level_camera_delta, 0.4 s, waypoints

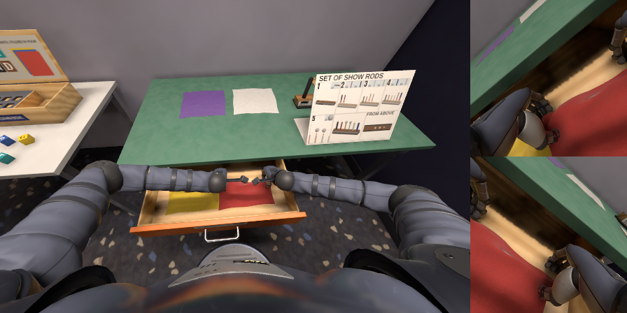R 149 697 349, -3 100 -4, -8 4 100, 36, tips 15 21 124, 21 72 125, 4 72 125, -13 73 122, -28 75 109. L -52 694 333, 4 100 -7, 8 -7 -99, 37, tips 15 -21 124, 21 -73 125, 4 -72 125, -12 -73 121, -27 -75 109. Base. Head -3 54. Camera 1381, 0 81 58, 100 0 0

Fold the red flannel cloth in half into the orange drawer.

R502502496500500500501t500500500i500500500m500500500l500501500 L502497499502500500501t500500500i500500500m500501500r500500500l500500500 B500500500
